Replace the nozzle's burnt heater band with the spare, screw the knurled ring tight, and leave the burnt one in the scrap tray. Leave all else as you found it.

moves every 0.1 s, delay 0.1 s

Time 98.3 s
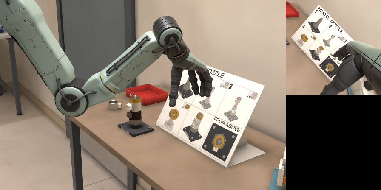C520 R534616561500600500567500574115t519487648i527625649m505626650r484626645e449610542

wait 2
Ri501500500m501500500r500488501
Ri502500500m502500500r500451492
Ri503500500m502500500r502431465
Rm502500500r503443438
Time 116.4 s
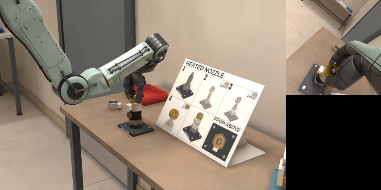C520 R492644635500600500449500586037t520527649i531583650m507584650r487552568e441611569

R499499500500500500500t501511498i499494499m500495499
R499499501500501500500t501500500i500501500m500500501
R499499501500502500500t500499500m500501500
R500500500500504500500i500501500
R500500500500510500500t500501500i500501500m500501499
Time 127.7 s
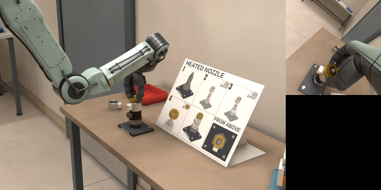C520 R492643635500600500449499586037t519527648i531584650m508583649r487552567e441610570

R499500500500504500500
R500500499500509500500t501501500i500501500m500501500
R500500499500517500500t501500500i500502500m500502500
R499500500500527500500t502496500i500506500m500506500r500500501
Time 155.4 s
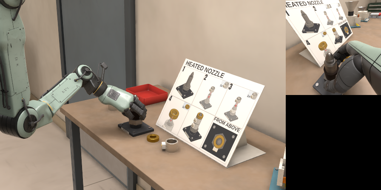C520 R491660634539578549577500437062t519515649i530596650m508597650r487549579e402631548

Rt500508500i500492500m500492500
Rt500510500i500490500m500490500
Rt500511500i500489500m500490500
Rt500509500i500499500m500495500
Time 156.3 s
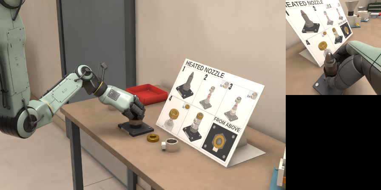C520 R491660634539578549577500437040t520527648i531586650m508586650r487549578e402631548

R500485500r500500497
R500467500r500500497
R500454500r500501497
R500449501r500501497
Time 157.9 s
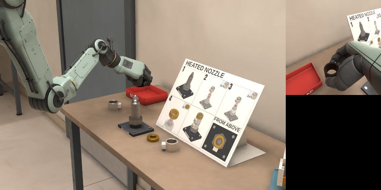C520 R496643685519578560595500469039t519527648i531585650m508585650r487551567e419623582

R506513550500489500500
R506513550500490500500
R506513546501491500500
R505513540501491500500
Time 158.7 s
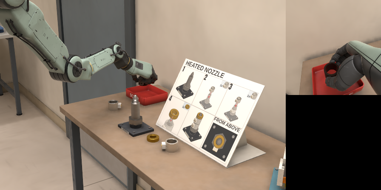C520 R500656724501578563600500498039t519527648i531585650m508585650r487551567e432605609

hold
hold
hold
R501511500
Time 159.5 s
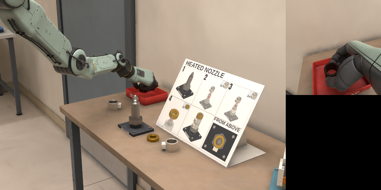C520 R500666727499577563600500501039t519527648i531585650m508585650r487551567e434600613

R500512499
R500506500
hold
hold
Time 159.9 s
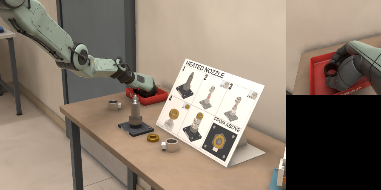C520 R501671727499577563600500501039t519527648i531585650m508585650r487551567e435597616

hold
hold
Rt502521495i499489498m500489497
Rt500507499i500496500m500496499
R500500499499499500500t500499500i500501500m500501500
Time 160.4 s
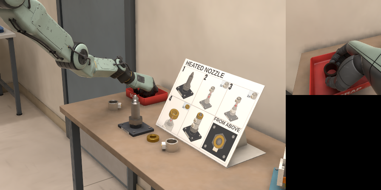C520 R500671727500577563600500501039t519527648i531585650m508585650r487551567e435596616

hold
R500499499m500501500
R500496499t500500499i500501500m500501500
R500488498501499500500t500498500i500503500m500503500
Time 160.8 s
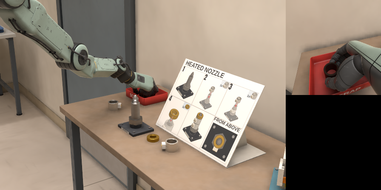C520 R500671726499578562600500501043t519525648i531587650m508587650r487551567e435597615

R500479496t500493500i500507500m500507500r500499503
R500476493500499500500t500490501i500510500m500509500r500498507
R500479492500494500500t500492500m500507500r500497508
R499484492499487500500r500499507
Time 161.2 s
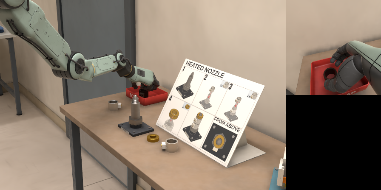C520 R500664724498578563600500503056t519518649i531594650m508594650r487550571e433603609

R498488490499484500500r500500505
R495490487500482500500r500500503
R494492485500481500500r500500502
R493493485500481500500
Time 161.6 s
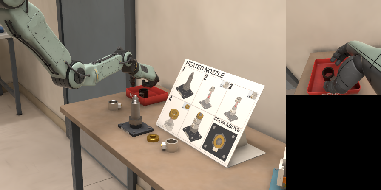C520 R498657719483579559596500528064t519514648i531598650m508597650r487549579e434609601

R492495485500482500500
R492497485500482500500
R492499484499481500500
R492499484499481500500
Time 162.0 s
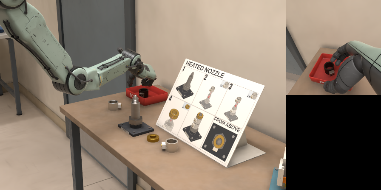C520 R494655713470579553586499550064t519514648i531598650m508597650r487549580e436612594

R492499485499482501500
R492499485499482501500
R491500485500481500500
R491500485500481500500
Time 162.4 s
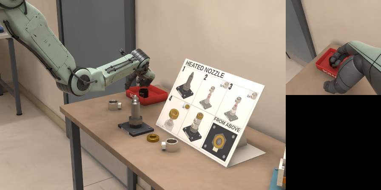C520 R490655705457580541569500572064t519514648i531598650m508597650r487549580e440612592

R491501485499482500500
R490501486499482500500
R490502486499482500500
R490502486499482500500
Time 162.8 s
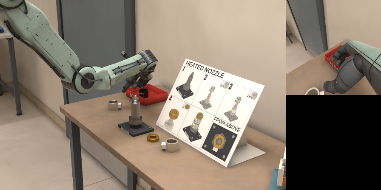C520 R484655697447581526543499590064t519514648i531598650m508597650r487549580e445610592

R489503487499481500500
R489503488499481500500
R489506489499482500500
R488509491499482500500
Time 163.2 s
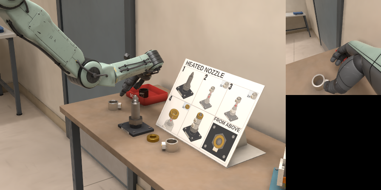C520 R479656691443582509516499599064t519514648i531598650m508597650r487549580e449606594

R491507494500487500500
R496503498500494500500
hold
hold
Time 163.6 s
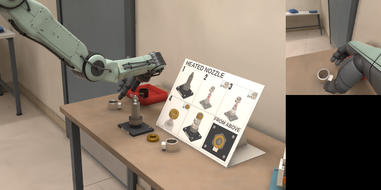C520 R476659689442582500500499600064t519514648i531598650m508597650r487549580e453601598

R499501500499501500500t500501500m500499499
R493510501500503500500t500502500i500499500
R487520501500504500500t501506500i500497500m500497499r500500499
R484525501500503500500t500501500i500499500m500499500r500499500
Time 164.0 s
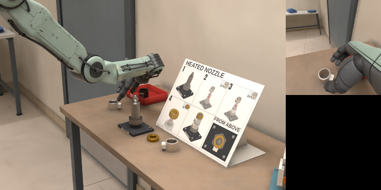C520 R474662689442582502503500600062t519516648i531597650m508596649r487549580e452602597

R484523501500502499500t500503500i500498500m500499500
R487518501t500499500i500499500m500500501r500500501
R491513500500501500500
R495507500
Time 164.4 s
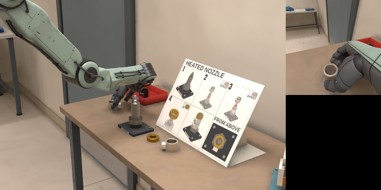C520 R468671689443582503505500600058t520518648i531595650m508595649r487548580e447607596

hold
hold
Rt500501500i500498500m500498500
Rt500505500i500495500m500494500
Rt500508500i500492500m500491500
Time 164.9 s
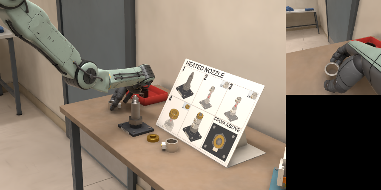C520 R467672689443582503506500600058t519517648i531595650m508595650r487548580e446607595

Rt500511500i500490500m500490500
Rt500510500i500493500m500495500
Rt500497500i500495500m500500499
Rt501508499i499496499m500494498r500500498
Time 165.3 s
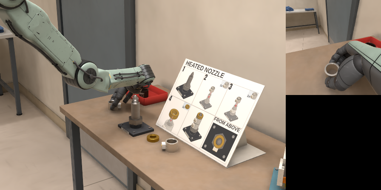C520 R467672689443582503506500600041t520525649i531586650m508586651r487548580e446607595

Rt501519496i499491498m500489497r500500496
R500499500500501500500t503530492i498487496m500486495
R501493499500506500500r500500496
R501485497500510500500t502529492i498486496m499485495r500500497
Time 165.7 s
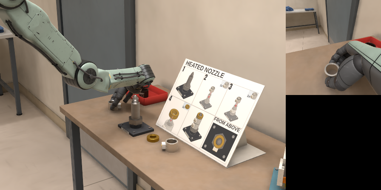C520 R467672689443582503506500600039t520526648i531584650m508585650r487548577e446608595

R501482494500514500500r500500497
R502481492500517500500r500501497
R503483489501518500500
R504484487501518500500t503529492i499486497r500501497
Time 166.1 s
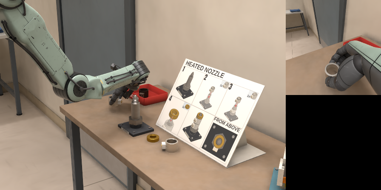C520 R467666688444582513523500597038t519526648i530584649m508585649r487549573e437617585

R504486486500518501500
R505486485500518501500r500501497
R505487484500518500500
R505488484500519500500
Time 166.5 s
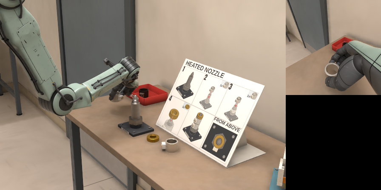C520 R470658682451582531553500585038t519527648i531584650m508585650r487550569e427624574

R505489484500519500500r500501499
R505489484500518500500
R505489484499518500500
R505490484499518500500
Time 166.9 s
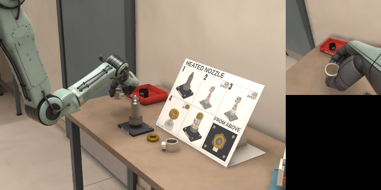C520 R472654676461582542573499568038t519527648i531584650m508585650r487551568e418628565

R506490484500518500500
R506490484500519500500
R505490484500519500500
R505491484499518500500
